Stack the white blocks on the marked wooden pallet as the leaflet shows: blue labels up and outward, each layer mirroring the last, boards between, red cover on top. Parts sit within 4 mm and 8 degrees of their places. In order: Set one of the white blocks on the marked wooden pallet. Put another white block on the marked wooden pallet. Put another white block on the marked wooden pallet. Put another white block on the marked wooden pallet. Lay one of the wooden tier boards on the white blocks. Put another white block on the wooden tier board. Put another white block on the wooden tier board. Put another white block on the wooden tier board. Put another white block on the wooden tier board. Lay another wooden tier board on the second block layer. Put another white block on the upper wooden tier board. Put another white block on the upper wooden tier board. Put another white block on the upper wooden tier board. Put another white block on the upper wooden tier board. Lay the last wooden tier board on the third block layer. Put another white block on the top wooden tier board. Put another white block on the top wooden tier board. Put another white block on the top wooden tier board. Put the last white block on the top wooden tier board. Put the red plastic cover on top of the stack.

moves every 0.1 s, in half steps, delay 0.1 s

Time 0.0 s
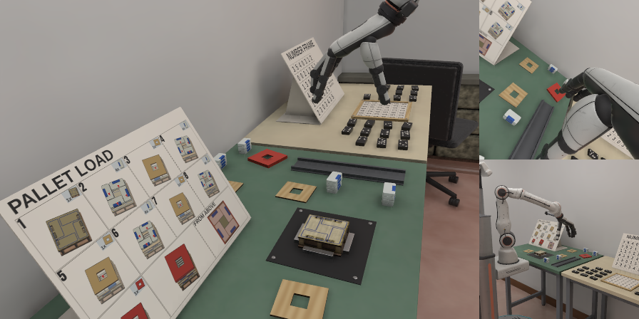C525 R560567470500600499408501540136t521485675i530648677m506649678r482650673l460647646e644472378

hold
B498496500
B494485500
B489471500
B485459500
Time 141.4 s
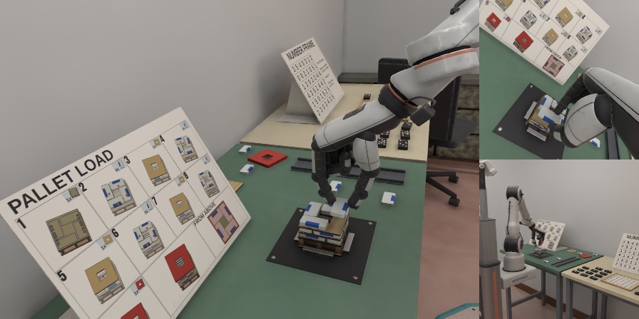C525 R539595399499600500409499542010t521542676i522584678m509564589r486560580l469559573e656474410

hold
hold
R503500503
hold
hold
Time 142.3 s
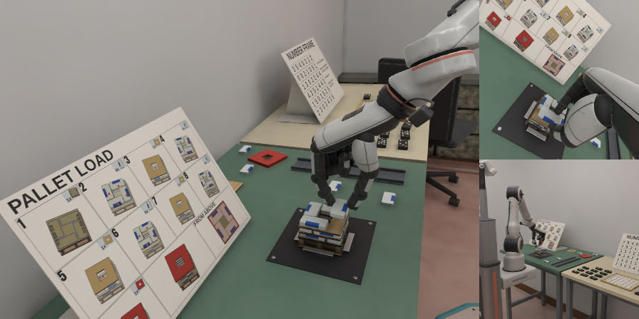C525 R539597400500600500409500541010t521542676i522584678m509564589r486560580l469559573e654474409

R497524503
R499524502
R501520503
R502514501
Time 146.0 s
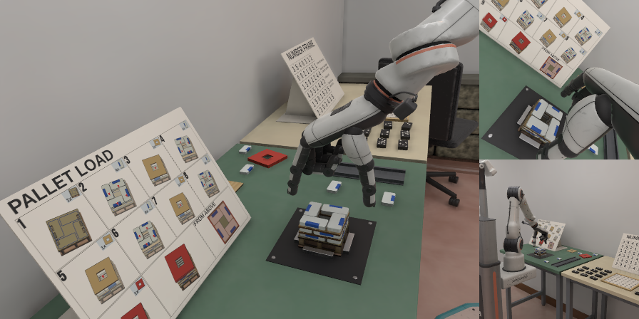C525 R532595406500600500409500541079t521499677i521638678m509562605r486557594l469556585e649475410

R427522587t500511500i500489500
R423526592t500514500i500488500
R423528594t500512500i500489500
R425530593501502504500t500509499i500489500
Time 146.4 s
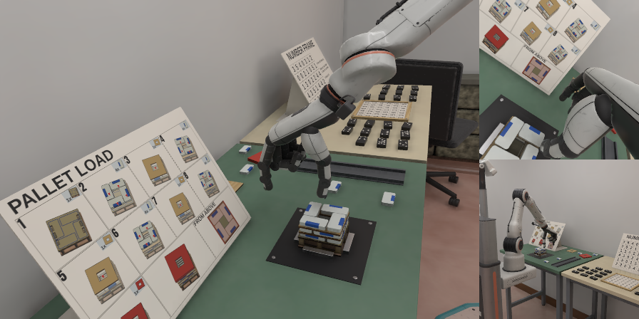C525 R516601424502600499409502541057t521514677i521623678m509562605r486557594l469556585e632482415

R426530591t500508494i500488493
R426532591t500509486i500488488
R427532589503502503500t501508485i502488481
R432532584t500503491i502491485
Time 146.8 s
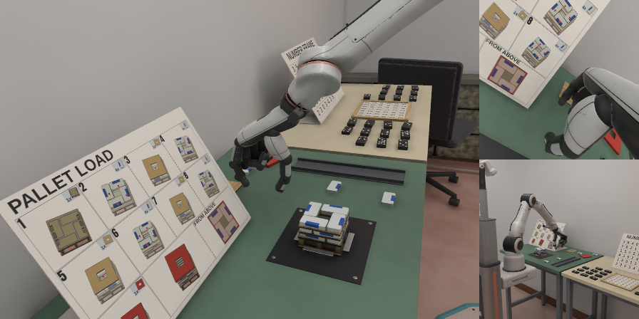C525 R499609443502600499409502541036t522526667i522607669m509562605r486557594l469556585e616493423

R440530576502502505500t502505490i501497491
R450528563t501505493i500498497
R462524548
R477516530t501502499
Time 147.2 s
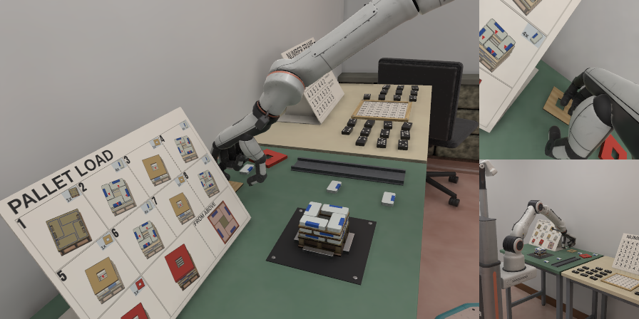C525 R486616458502600499409502542027t523533655i523600656m509562605r486557594l469556585e606504429

R487508519
R495502509t500501500
Rt499500500
hold
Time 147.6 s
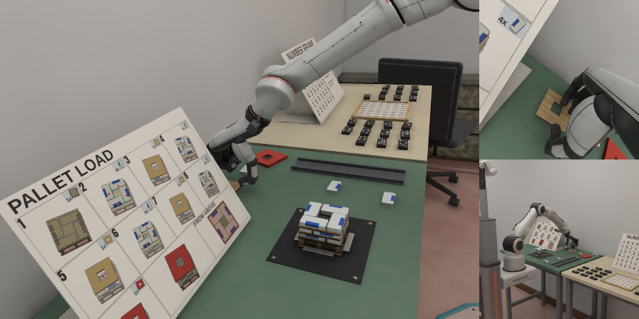C525 R483618462500600500409500542025t524534655i523599656m509562605r486557594l469556585e604506431

R503498499
R503500499t501504500i501497500
R503510499t501506500i501495500
R503520497
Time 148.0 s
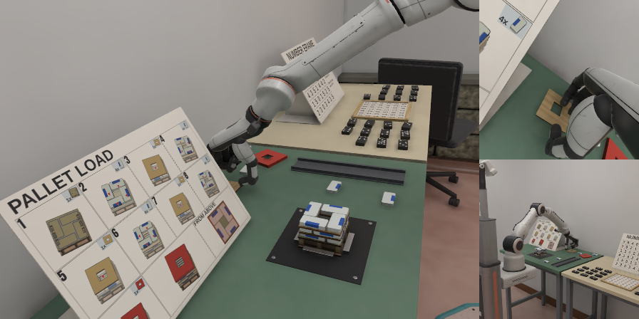C525 R483618461500600500409500542023t524536655i524598656m509562605r486557594l469556585e604506431

R505524498i500495500
R504518499i500495500
R503510499t500501499i500495500
R502504501t500502499i500495500
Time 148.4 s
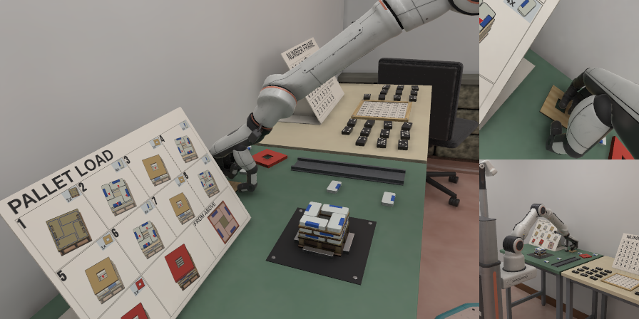C525 R483623461500600500409500542015t524540655i524592656m509562605r486557594l469556585e603508431

R502502501t500503500i500495500
Rt500503500i500496500
Rt500504500i500496500
Rt500504500i500496501
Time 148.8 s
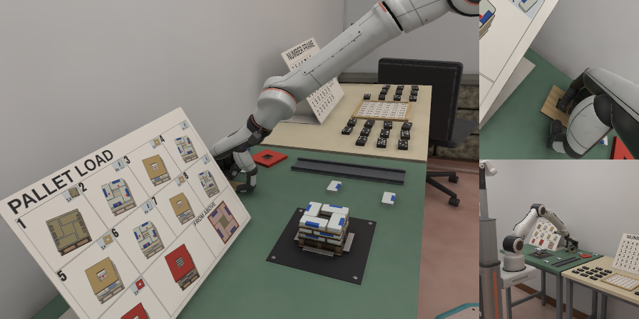C525 R483623461500600500409500542010t524543655i525586656m509562605r486557594l469556585e603508431

Rt500499500i500501501
Rt500501499i500499499r500500499l501500499
R504500499t501504498i501497498m500500496r500500496l501500497
R504496499i501496499l501501496
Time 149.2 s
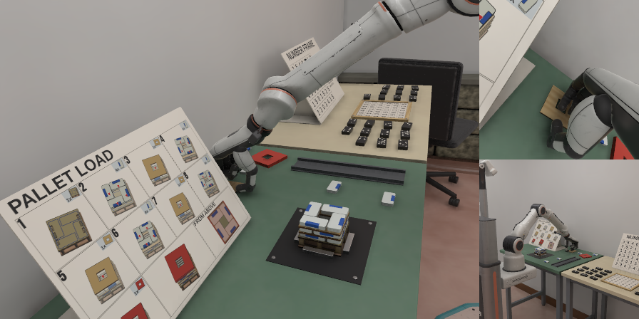C525 R483623461500600500409500542009t524543654i525586656m509562605r486557594l470556584e603508431

R502484501t501505499i501495499m500500495r500500496
R502472501500502500500t500505498m500500495r500500496l500501496
R506464496500504500500t500506498i500494498r500500496
R511464487500508500500t501507497i501493497m500500496r500501496l500501497
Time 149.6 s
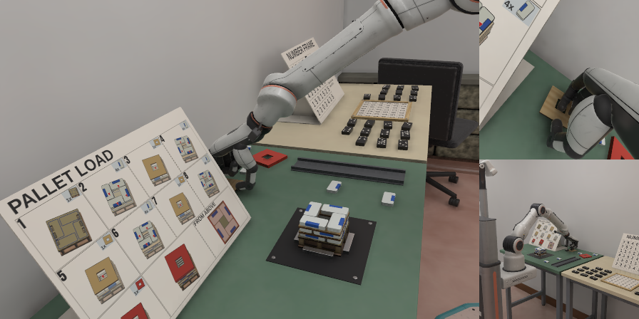C525 R483620461500600500410500543009t524544655i526586657m509562598r486557588l470557579e605505430

R517462476500516500500m500500496r500501496l501501497
R525460464500522500500
R533460454501528498500t500507498m500500496r499501496l500501497
R540462446501536498500
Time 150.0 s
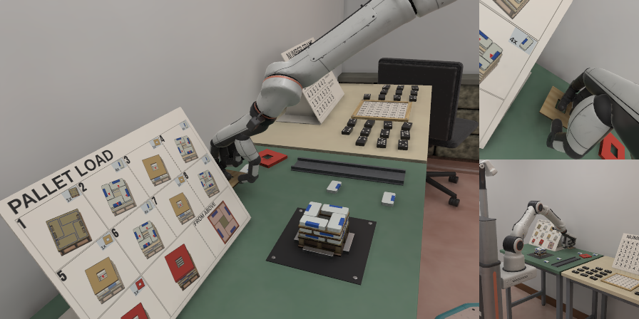C525 R487612455499600500417499555009t525544655i525586657m509562594r486558584l470558576e610498424

R545462437501544498500m500501497r499501497l500501497
R553462427501550498500m500502498r500502498
R557466420499554496500
R561472415499556496500
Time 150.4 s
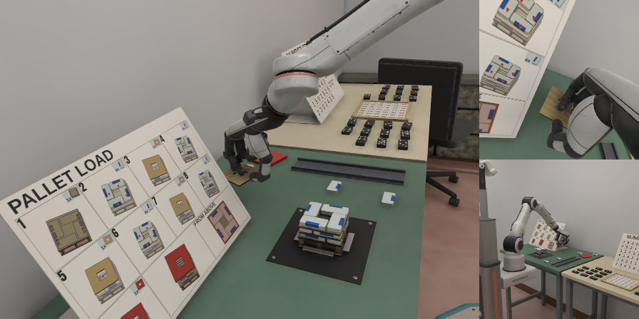C525 R498603441498600500441499580009t524544655i526585657m509563590r486560580l469560573e616492414

R561478415499556496500t501507497m500500499r499502499
R562482414499558496500
R562488414499558496500
R563494412498558495500
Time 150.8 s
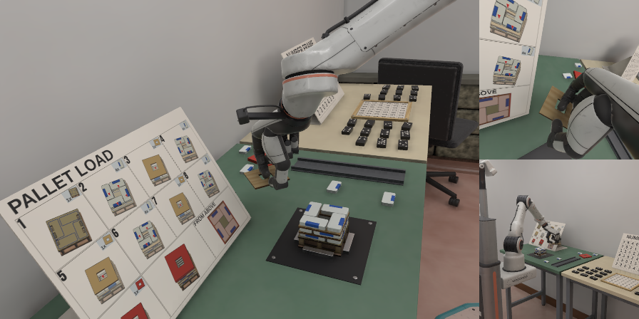C525 R511599422497600500481499598010t524544655i526585657m509564589r485561580l469560572e617492404

R563500412498560495500
R562506414498558493500
R556514424498550495500
R544516439498542495500
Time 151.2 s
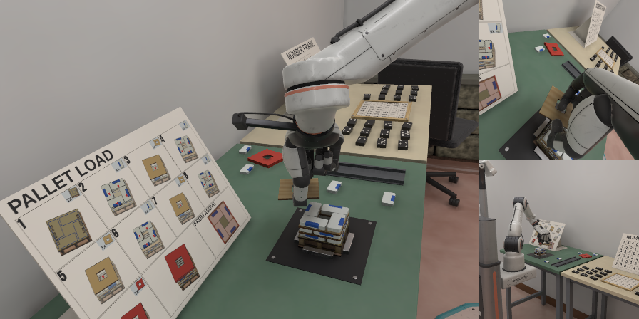C525 R524599404498600501524500597010t524544655i526585657m509564589r485561580l469560572e614496396

R532514458498530495500
R519514475497516497500
R512508489
R507502498499502497500
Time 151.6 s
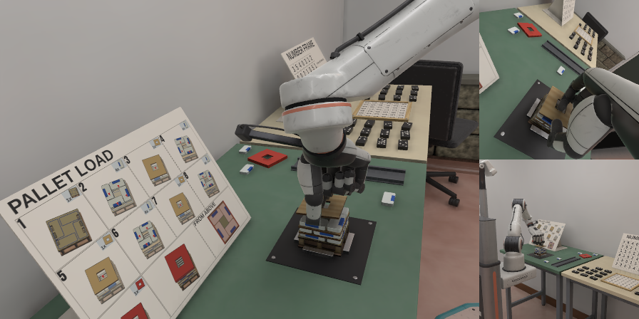C525 R530602396499600501542500591009t524544655i526585657m509564589r485561580l469560572e612498394

hold
hold
R503504503498502499500
R504510506
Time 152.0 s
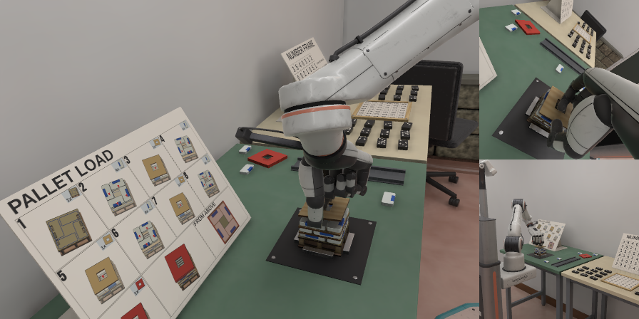C525 R530603396500600500543500590009t524544655i526585657m509564589r485561580l469560572e611499394

R502514507498500499500
R503514503
R504510501
R504506499499500502500
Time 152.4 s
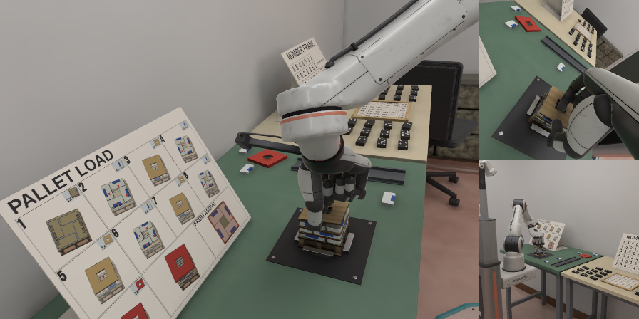C525 R530606397501600499543500590010t524544655i526585657m509564589r485561580l469560572e611500394

R502502501
R502500501
hold
hold
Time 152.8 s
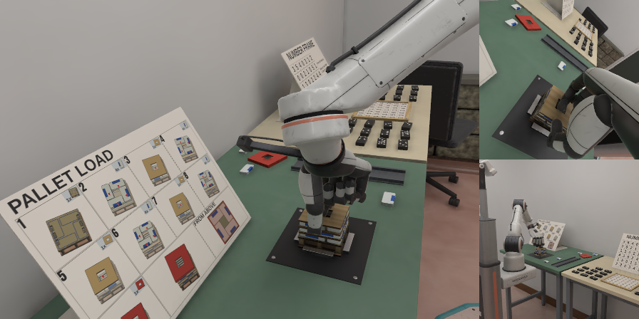C525 R530607397500600499543501590010t524544655i526585657m509564589r485561580l469560572e611500394

Rt500505498i500495498
R504500501t500502499i500498499l500500501
Rt500499500i500501500l500500501
R502494501t500499500i500502500l501500500
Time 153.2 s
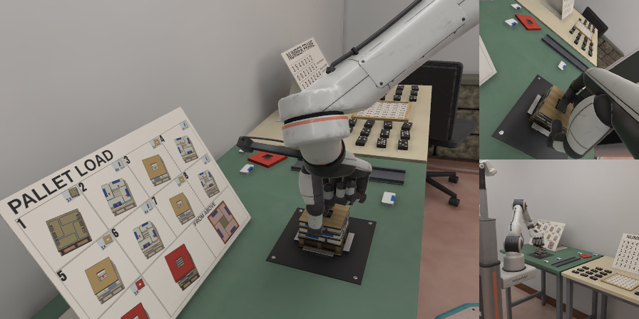C525 R531607397500600499543501590010t524543655i525585656m509564589r485561580l468560573e611499394

R502486501t500498500i500503500l501500500
R503476503500502500500t500495500i499506500m500499504r500499502l500499502
R505472510500508500500t499491501i498510500m500498509r501497508l501496504
R507474522500516500500t500494500i499509500m500497511r500498505l501498504
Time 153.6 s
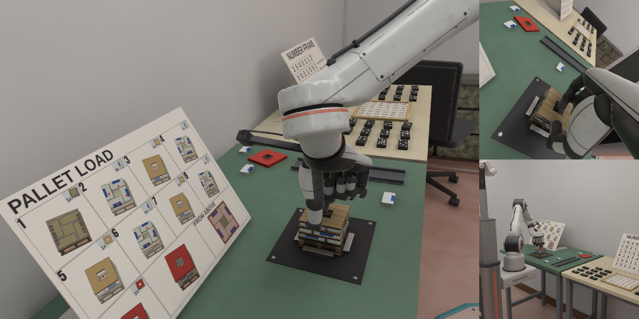C525 R531603397500600499546501589017t524538655i524592657m509562593r486560582l468558575e612498395

R516484544500534500500m500499510r501496506l501498507
R524492565500552500500t500500499m499500507r500497505
R529502582499566497500m499501505l500500504
R533510594499576497500r500500503l501500502
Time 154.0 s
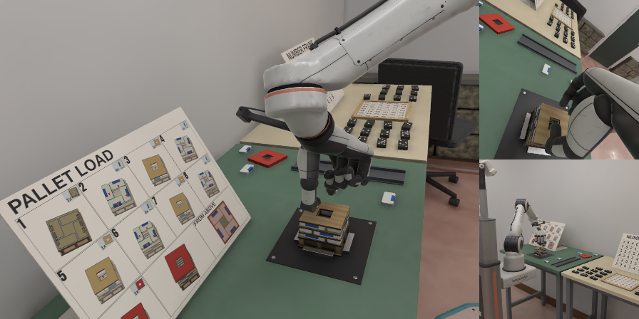C525 R535601413500600499579501561023t524535655i524598657m508561605r486556590l469556582e609499402

R534516597499578497500r500500502l501500502
R534522597501578498500r500501502
R533528594500576500500r500501502l500500502
R533530594498574499500r500501502l500499502
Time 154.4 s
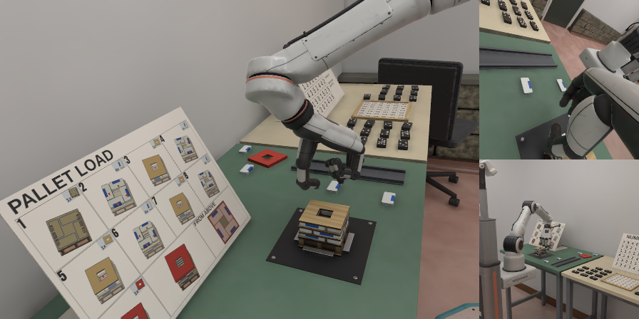C525 R541606431500600500599500513023t524535655i524598657m508562605r486557592l470556584e605503417

R532534590498570499500
R529536582500564500500
R526534566500554500500
R520528552500540500500
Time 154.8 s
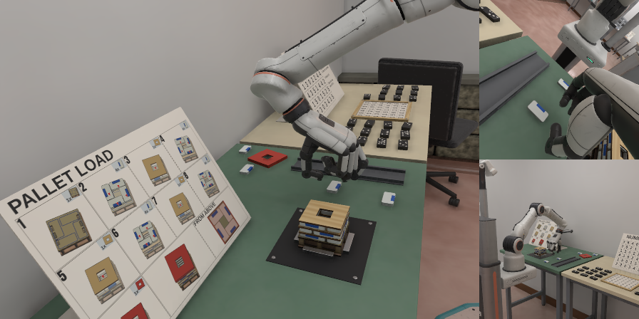C525 R547614449500600499593499464023t524535655i524598657m508562605r486557594l469555585e604506432

R514520532500526500500
R509514518499514502500
R504506508
hold
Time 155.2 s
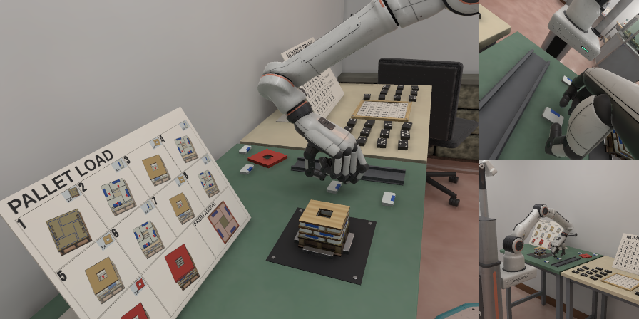C525 R548618454500600499587499451023t524535655i524598657m508562605r486557594l469555585e605508437

hold
R502498501500500500500
R502500501t500503500i500497500
R504510501t500506500i500495500
R504518501502500501500i500495500
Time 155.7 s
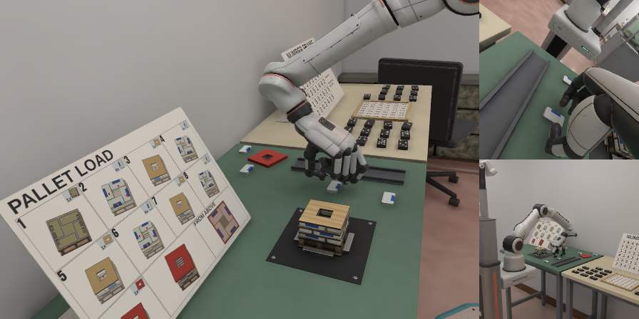C525 R549619454500600499587499452019t524538655i524595657m508562605r486557594l469555585e604508437

R504520501i500495500
R502516501i501495500
R504512501500498500500i501495500
R502506501t501502500i501494500
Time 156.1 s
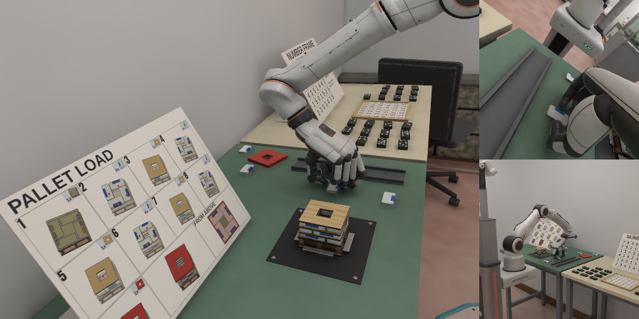C525 R549623454500600500588500452013t524541655i525591657m508561605r486557594l469555585e603510437

Rt500503500i500495500
Rt500504500i500495500
Rt500500499i500499500
Rt500502499i500498499m500500499r500500498l501501498
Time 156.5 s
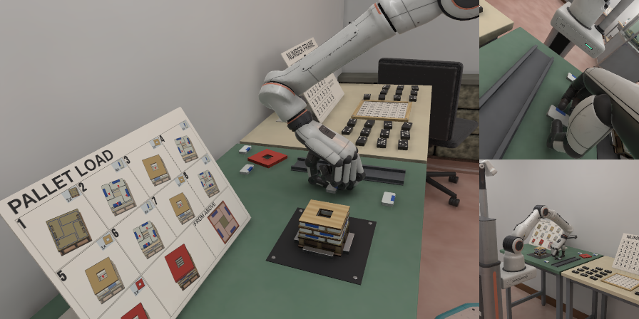C525 R549623454500600500588500452010t524543655i525586656m509561604r486557593l470556584e603510437

Rt501504498i501496498m501500495r500500496l501501496
R502498501t501505498i501495498r500500496
R502488501t501506498i501494498m500500495r500500496l501501496
R503476499500498500500m500500495r500500496l501501496
R498466487500486500500r500500496
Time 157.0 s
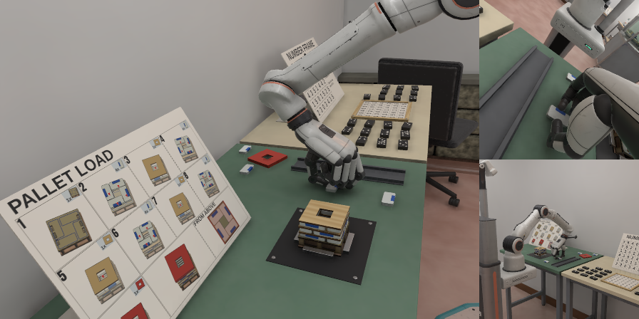C525 R549621454500600500588500453009t524543654i526585656m509562598r486557588l470557579e604509437

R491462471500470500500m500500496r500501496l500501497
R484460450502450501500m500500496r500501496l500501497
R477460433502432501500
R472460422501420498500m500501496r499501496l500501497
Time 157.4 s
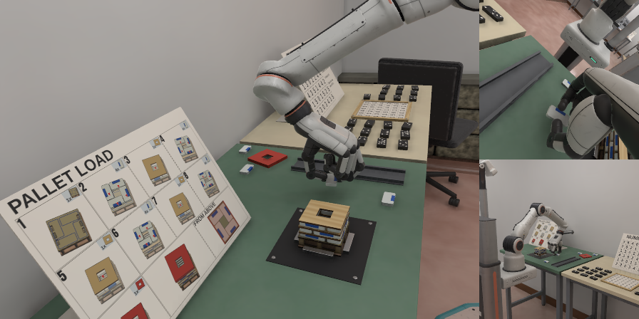C525 R545612444499600500599501487009t524544654i526585656m509562593r487558583l470558576e605505426

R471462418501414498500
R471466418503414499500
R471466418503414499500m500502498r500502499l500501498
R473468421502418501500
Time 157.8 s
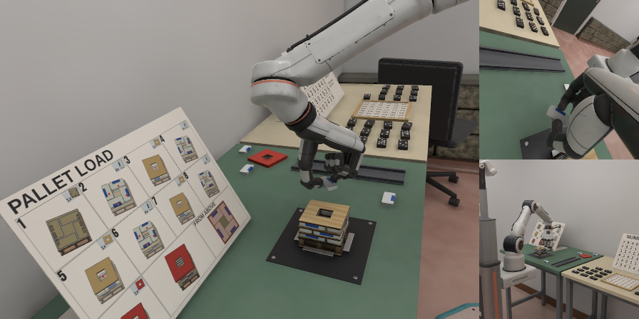C525 R538605426500600500586500551004t525547653i526582655m509563590r486559580l469559573e608500410

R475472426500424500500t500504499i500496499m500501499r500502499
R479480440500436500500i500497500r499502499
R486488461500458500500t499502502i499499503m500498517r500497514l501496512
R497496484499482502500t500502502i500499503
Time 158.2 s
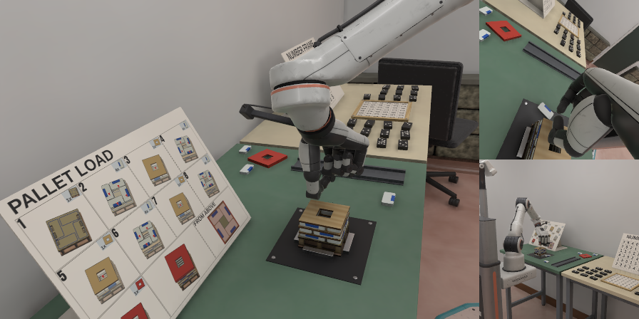C525 R534600413501600500552499586000t525551654i526579656m509562598r486558587l470557578e613495401

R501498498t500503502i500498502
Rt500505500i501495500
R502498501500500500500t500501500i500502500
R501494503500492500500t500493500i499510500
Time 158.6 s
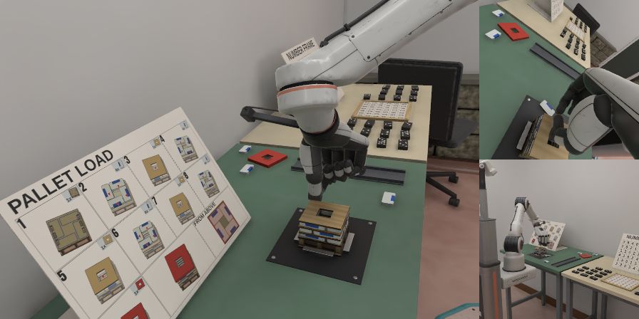C525 R533601412501600500550500586000t525554654i527578657m509562606r486557594l470556584e614495401

R500490506500482500500t500487501i498516500
R497480516499462497500t499483502i497518500
R491472525499442497500t499486500i498514499
R488464530499424496500
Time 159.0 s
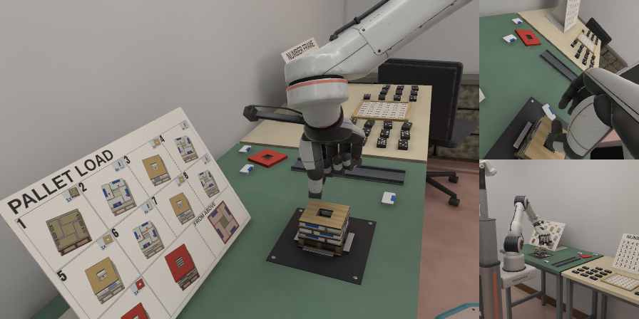C525 R532597415502600499525500597021t524537656i524597657m509562606r486557594l470556584e620490402

R484460533500410494500
R483460530503406492500
R486464527505406491500
R492468518507404492500
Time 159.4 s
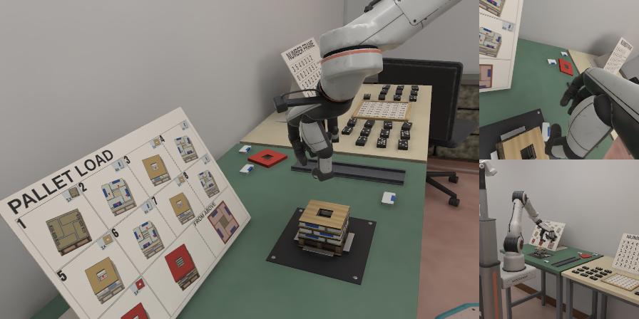C525 R528589423510599506448500585026t524534655i524600656m509562606r486557594l470556584e634481407

R495474513511404493500
R499480508512408496500
R503488503510414497500
R506496502506426500500
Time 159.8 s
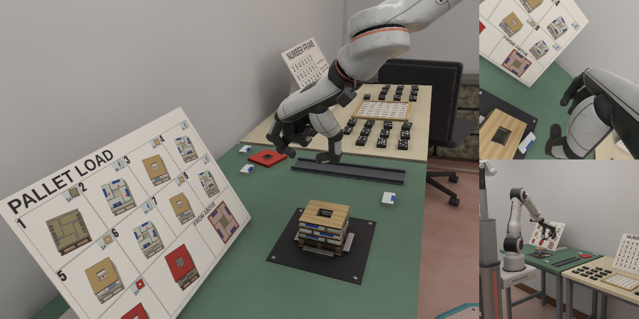C525 R527586424508598520408500539026t524534655i524600656m509562606r486557594l470556584e647476411

R508504503503440503500
R509508505499456504500
R506510506495468502500
R504514508491476501500
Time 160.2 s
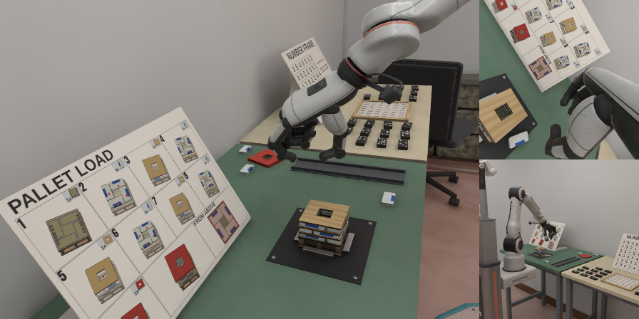C525 R528588425499598522400499503026t524534655i524600656m509562606r486557594l470556584e652474414

R504516508491484501500
R506516508491488501500
R506516508492492499500
R503518510490494499500
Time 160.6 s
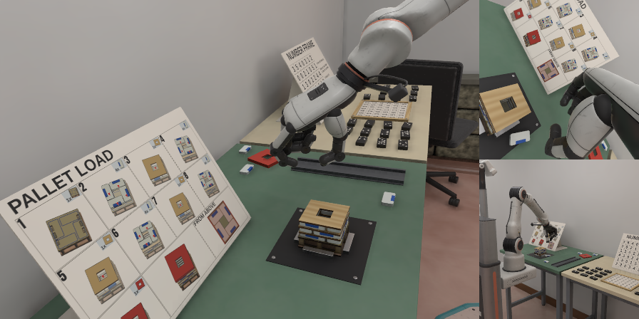C525 R528592426498599516400499492026t524534655i524600656m509562606r486557594l470556584e651475415

R503518510490494499500
R506520508490492499500
R506520508490494499500
R506524508487494500500
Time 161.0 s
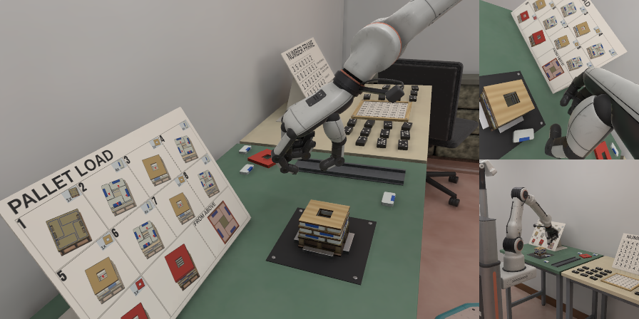C525 R529596427499600509401500487026t524534655i524600656m509562606r486557594l470556584e648476417

R506528508485492499500
R509536510486490497500
R512540508484488497500
R515546505484482497500
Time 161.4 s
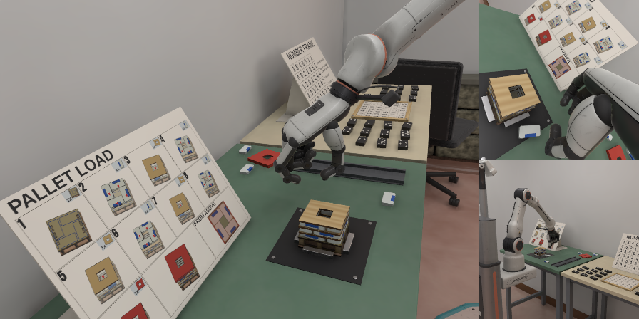C525 R530604428501600498402500479026t524534655i524600656m509562606r486557594l470556584e642478421

R515548505486478497500
R516544501490474499500
R517538500494472500500
R515526501496476499500
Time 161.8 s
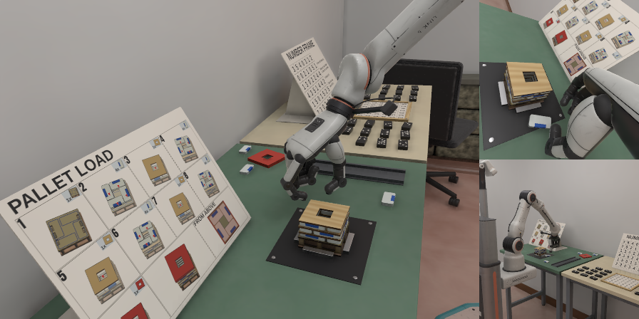C525 R534615428504600491409500458026t524534655i524600656m509562606r486557594l470556584e633482427

R511514500498482499500
R506506500500490500500
hold
hold
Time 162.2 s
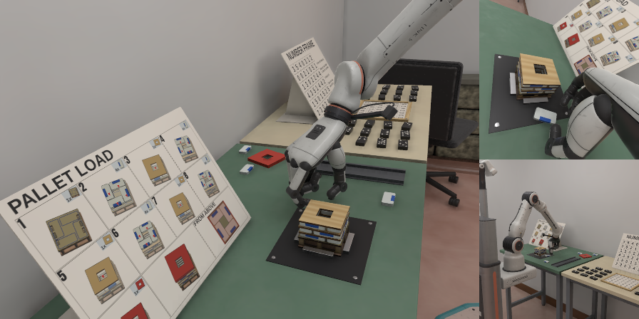C525 R535616428505599491412500453026t524534655i524600656m509562606r486557594l470556584e631484428

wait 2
R506506496t500507500i500497501
R508514490t500508500i500496501
R508518490t501507500i501495500
R506516494t501502500i501495500
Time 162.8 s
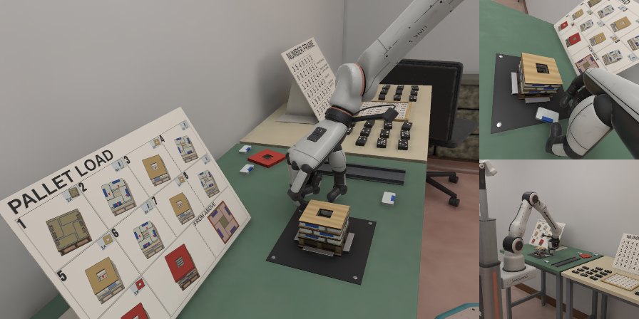C525 R536619427505599491412500453018t524540655i524597657m509562606r486557594l470556584e630484428

R505514498i501495500
R504510499i500495500
R504508501t499501500i500495500
R502506501t500503500i501495500
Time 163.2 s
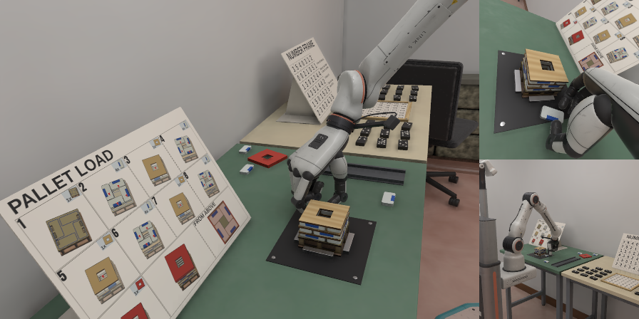C525 R536622426505599491412500453014t525541655i525590657m509562606r486557594l470556584e629485429

R502504501t500504500i501495500
Rt500504500i500495500
Rt500500499i500499499m500500499
Rt500502498i500497498m500500497r500500498l500500499
